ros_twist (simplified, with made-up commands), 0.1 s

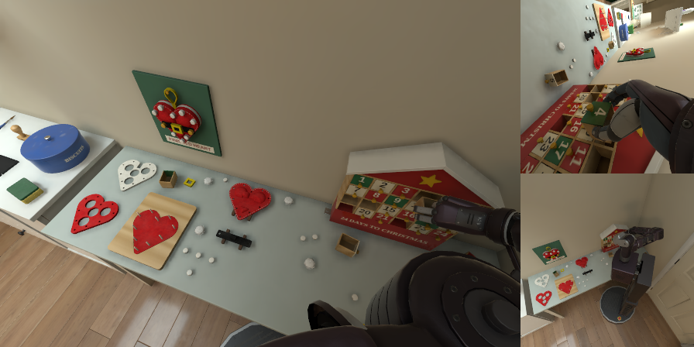R 172 -501 1039, 40 -41 -82, 71 70 0, 41, tips 13 12 104, 20 66 105, 5 66 105, -8 35 47, -18 35 43. Base. Head -26 52. Camera 116 -37 1521, 56 -27 -78, -44 -90 0

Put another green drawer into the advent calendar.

twist: {linear: {x: 0.008, y: -0.003, z: 0.008}, angular: {x: 0.00, y: 0.00, z: 0.00}}
gripper: {position: 0.026}
thumb: {thumb_x: 0.000, thumb_y: 0.000, thumb_z: 0.000}
index: {index_x: 0.000, index_y: 0.000, index_z: 0.000}
middle: {middle_x: 0.000, middle_y: 0.000, middle_z: 0.000}
ring: {ring_x: 0.000, ring_y: 0.000, ring_z: 0.000}
little: {little_x: 0.000, little_y: 0.000, little_z: 0.000}
cmd_vel: {linear: {x: 0.000, y: 0.000}, angular: {z: 0.00}}
head: {pan: 0.00, tilt: 0.00}
